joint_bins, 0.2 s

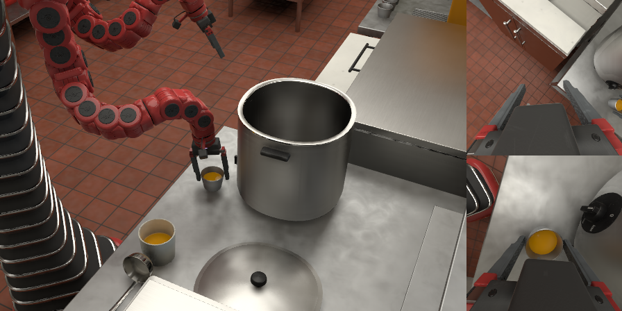R joints 3 3 30 25 57 -32 -60, 503 -344 38, 14 -6 -99, 90 -41 15, 80. L joints 1 13 -31 27 -60 -38 -15, 642 42 263, 41 -10 -90, -2 -99 10, 80. Torso joints 886. Camera 112 -1667 1227, 26 74 -63, 95 -32 1

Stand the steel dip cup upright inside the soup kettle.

127 128 128 127 127 128 127 254 128 128 128 128 128 128 128 255 128
